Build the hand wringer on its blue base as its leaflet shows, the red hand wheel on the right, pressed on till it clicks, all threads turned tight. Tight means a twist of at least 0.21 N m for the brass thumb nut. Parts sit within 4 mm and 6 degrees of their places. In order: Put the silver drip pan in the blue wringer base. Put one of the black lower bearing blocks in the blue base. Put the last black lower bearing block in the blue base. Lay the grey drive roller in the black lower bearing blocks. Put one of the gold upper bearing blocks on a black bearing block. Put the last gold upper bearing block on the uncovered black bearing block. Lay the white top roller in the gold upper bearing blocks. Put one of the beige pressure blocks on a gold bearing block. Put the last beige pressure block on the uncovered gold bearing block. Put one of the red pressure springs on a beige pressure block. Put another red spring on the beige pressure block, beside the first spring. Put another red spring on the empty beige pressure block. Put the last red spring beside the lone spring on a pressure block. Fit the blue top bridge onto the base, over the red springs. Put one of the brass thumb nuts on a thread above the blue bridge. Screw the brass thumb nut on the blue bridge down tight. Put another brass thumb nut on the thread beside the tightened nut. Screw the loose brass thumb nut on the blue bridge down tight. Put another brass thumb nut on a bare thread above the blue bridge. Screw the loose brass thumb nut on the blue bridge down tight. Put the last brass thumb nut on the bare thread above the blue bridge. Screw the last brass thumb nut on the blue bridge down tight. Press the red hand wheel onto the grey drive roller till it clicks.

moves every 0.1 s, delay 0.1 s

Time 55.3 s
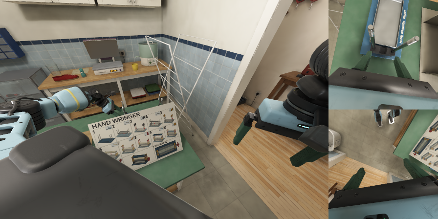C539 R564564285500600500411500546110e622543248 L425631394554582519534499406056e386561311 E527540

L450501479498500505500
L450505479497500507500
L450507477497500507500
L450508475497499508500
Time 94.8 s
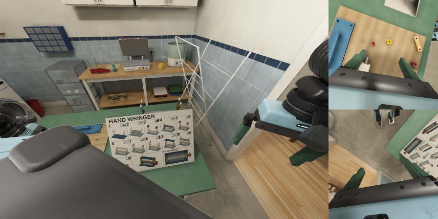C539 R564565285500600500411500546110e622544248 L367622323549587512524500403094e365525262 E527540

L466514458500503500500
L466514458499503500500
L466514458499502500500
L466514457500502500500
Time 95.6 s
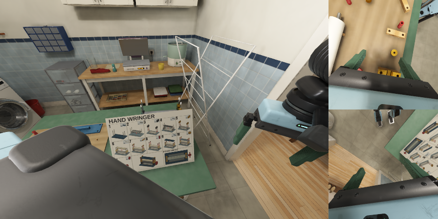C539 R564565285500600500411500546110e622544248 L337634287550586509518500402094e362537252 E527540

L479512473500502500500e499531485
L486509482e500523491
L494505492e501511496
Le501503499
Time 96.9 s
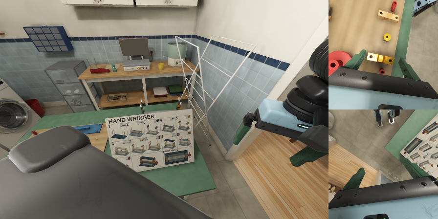C539 R564564285500600500411500546110e622544248 L328639277550586508516500401094e361552246 E527540

L497518504e503525501
L499516501e503521500
L500510499
hold
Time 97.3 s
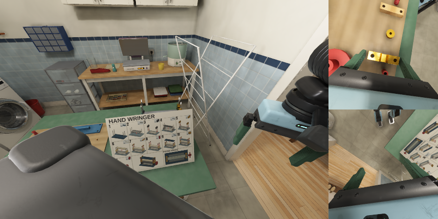C539 R564565285500600500411500546110e622544248 L327645278550586509516501401094e362560246 E527540

hold
L500500501500500501476
hold
hold
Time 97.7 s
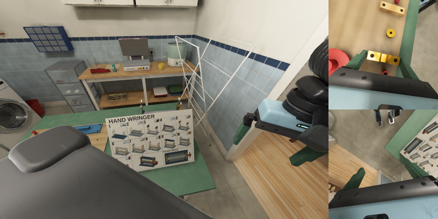C539 R564565285500600500411500546110e622544248 L327646278549587509516501401083e362560246 E527540

hold
L500499500
L500493500
L500486500e500494490
L500479500e500493487
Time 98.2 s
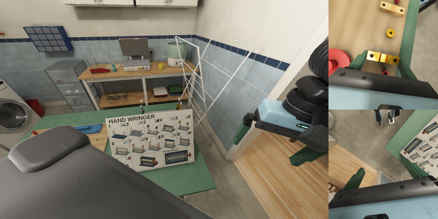C539 R564565285500600500411500546110e623544248 L327645278549587508516500401082e362559245 E527540

L500474499e499489488
L500477500e499488492
L500484500
L500492500
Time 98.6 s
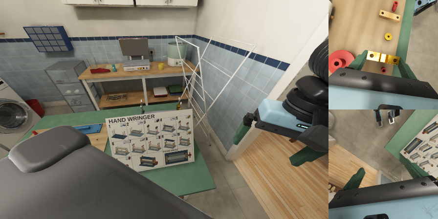C539 R564564285500600500411500546110e622544248 L327636277549587508516500401082e362555240 E527540

hold
hold
L507495507
L514491515501499499500
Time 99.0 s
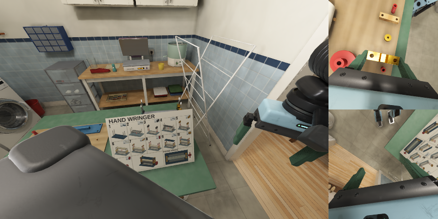C539 R564564285500600500411500546110e623544248 L327634277549587508516501401082e362554240 E527540

L524489524
L532488531500499500500
L538487537
L539487538
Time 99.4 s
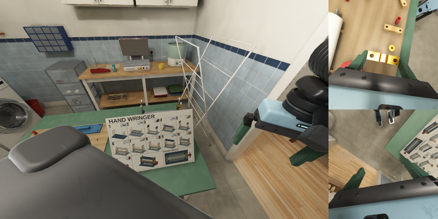C539 R564564285500600500411500546110e623544248 L337631287549587509517501402082e363548237 E527540

L538488538
L538488537500501499500e499492509
L538488537
L538488538501501500500
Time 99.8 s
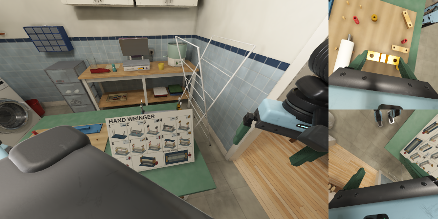C539 R564564285500600500411500546110e622544248 L353626303549587509517500401082e362542240 E527540

L538489538501501500500
L539489537
L539488537500501499500e499500523
L538488537e499502525
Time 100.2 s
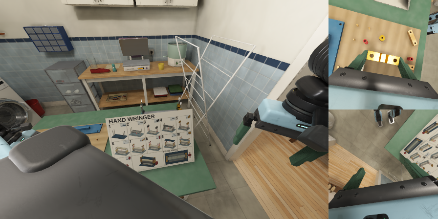C539 R564565285500600500411500546110e622544248 L370622319549587508516501401082e362539248 E527540

L539488538500501500500e500502527
L539488538
L539489537
L538488537501501500500
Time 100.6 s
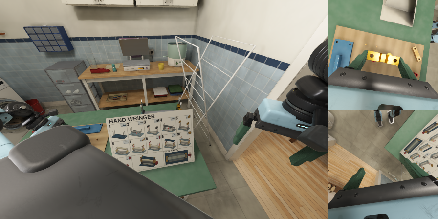C539 R564565285500600500411500546110e623544248 L387618335549587507514500401082e362540260 E527540

L539488537
L539488537
L539488537500501499500
L539488537
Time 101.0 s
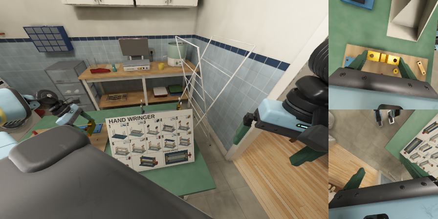C539 R564565285500600500411500546110e623544248 L404613351550587507513500401082e364542274 E527540

L539488537
L538488536
L539488536501501500500
L540488537
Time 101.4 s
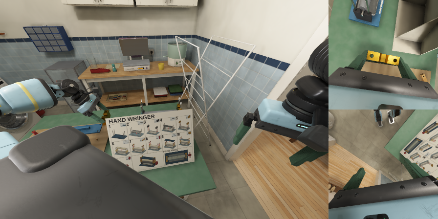C539 R564565285500600500411500546110e623544248 L421609367550586506512500401082e370547290 E527540

L540487537
L540487537e530508539
L539488537500501500500e534505538
L539487537e538503537
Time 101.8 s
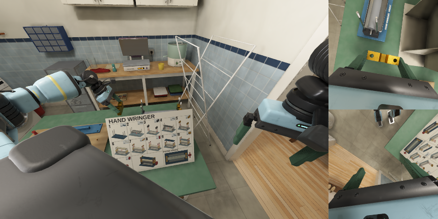C539 R564564285500600500411500546110e622544248 L438604382551586506511500401082e381552307 E527540

L537488534
L534489531
L525493523
L517494515501499500500
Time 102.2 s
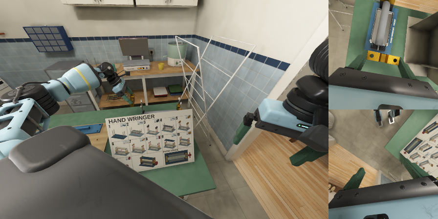C539 R564564285500600500411500546110e622544248 L454600397550586505510499401082e398553322 E527540

L507496507
hold
hold
hold
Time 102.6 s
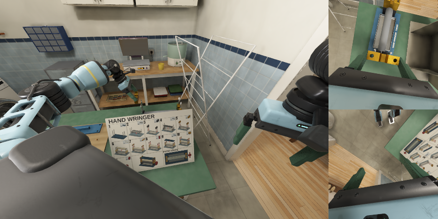C539 R564564285500600500411500546110e622544248 L459599401550586506511500401082e403553325 E527540

hold
hold
hold
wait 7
L507500500
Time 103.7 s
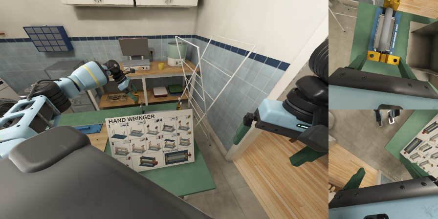C539 R564564285500600500411500546110e622544248 L458599401550586506511500401082e403553325 E527540

L514502501
L515503501
L511502501499500501500
L506504500
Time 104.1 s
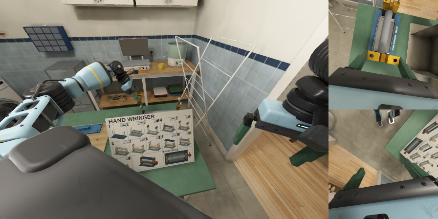C539 R564565285500600500411500546110e622544247 L463600401550586505511500401082e406554326 E527540

L502505499
L499507499
L500506500
L500507500
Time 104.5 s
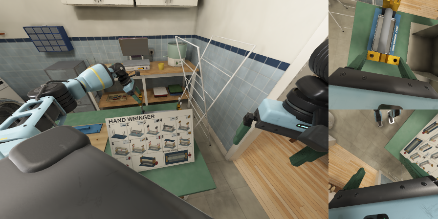C539 R564564285500600500411500546110e622544248 L465604401549587505511499401082e407555327 E527540

L500507499
L500506499
L500505500
L500502500
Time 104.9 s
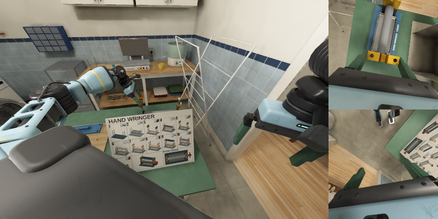C539 R564564285500600500411500546110e622544248 L465607401549587505511499401082e407556327 E527540

hold
hold
L500507499
L500516500
